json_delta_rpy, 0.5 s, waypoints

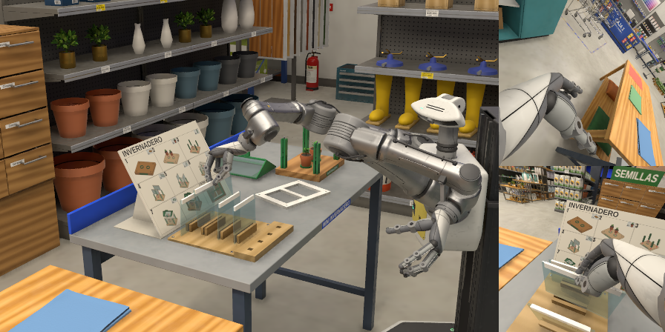R 786 115 163, 26 37 -89, 89 -44 8, 0, tips 18 45 131, 24 61 134, 6 59 133, -11 45 61. L 282 546 157, 93 3 -36, 19 -88 43, 104, tips 9 10 133, 25 -112 135, 6 -113 135, -11 -113 131. Base. Camera 544 2024 865, 6 -94 -32, -100 -7 -1

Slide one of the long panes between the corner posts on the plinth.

{"right": {"position": {"x": -37.1, "y": -96.4, "z": 52.4}, "rotation": {"roll": 0.4, "pitch": 0.2, "yaw": 0.2}, "thumb": {"thumb_x": 6.9, "thumb_y": 46.7, "thumb_z": -34.9}, "index": {"index_x": -3.0, "index_y": -25.0, "index_z": -14.0}, "middle": {"middle_x": -1.2, "middle_y": -22.2, "middle_z": -14.5}, "ring": {"ring_x": 0.0, "ring_y": 1.2, "ring_z": -0.6}}, "left": {"position": {"x": 0.5, "y": 0.1, "z": -0.3}, "rotation": {"roll": 0.1, "pitch": 0.0, "yaw": 0.0}}, "base": {"forward": -0.2, "left": 0.1, "turn_left": 0.0}}
